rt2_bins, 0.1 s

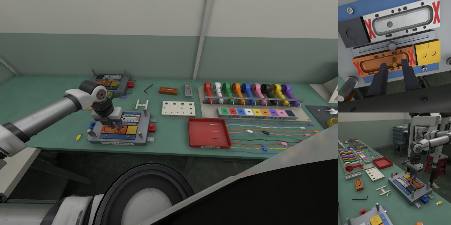R 625 91 84, 0 0 -100, -41 -91 0, 26. Base. Head -22 52. Camera 239 -28 592, 57 -23 -79, -38 -93 0

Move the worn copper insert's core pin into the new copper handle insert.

0 127 128 123 128 128 128 194 128 128 128 128 128
